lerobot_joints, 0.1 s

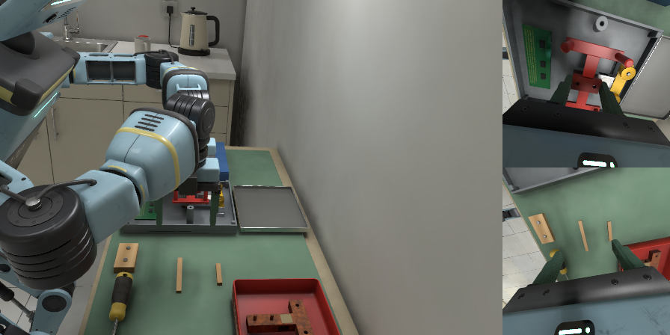R joints 116 49 -74 112 -88 103 -28, 478 -234 940, 0 1 -100, 100 0 0, 90. L joints 122 13 -91 93 -89 89 -11, 490 1 883, 1 0 -100, 100 -1 1, 50. Torso joints 358. Base. Camera 465 -927 1393, 16 89 -43, 99 -14 9
{"right_j1.pos": 115.9, "right_j2.pos": 49.5, "right_j3.pos": -73.8, "right_j4.pos": 111.8, "right_j5.pos": -88.0, "right_j6.pos": 102.5, "right_j7.pos": -27.9, "right_grip.pos": 82, "left_j1.pos": 121.8, "left_j2.pos": 13.1, "left_j3.pos": -91.1, "left_j4.pos": 92.7, "left_j5.pos": -89.2, "left_j6.pos": 89.0, "left_j7.pos": -11.2, "left_grip.pos": 45, "t1.pos": 357.9, "forward.pos": 0.0, "left.pos": 0.0, "turn_left.pos": 0.0}

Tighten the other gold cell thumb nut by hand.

{"right_j1.pos": 116.0, "right_j2.pos": 49.5, "right_j3.pos": -73.8, "right_j4.pos": 111.8, "right_j5.pos": -88.0, "right_j6.pos": 102.5, "right_j7.pos": -27.9, "right_grip.pos": 82, "left_j1.pos": 121.4, "left_j2.pos": 13.1, "left_j3.pos": -91.3, "left_j4.pos": 92.7, "left_j5.pos": -89.6, "left_j6.pos": 88.7, "left_j7.pos": -11.2, "left_grip.pos": 36, "t1.pos": 357.9, "forward.pos": 0.1, "left.pos": 0.1, "turn_left.pos": 0.0}
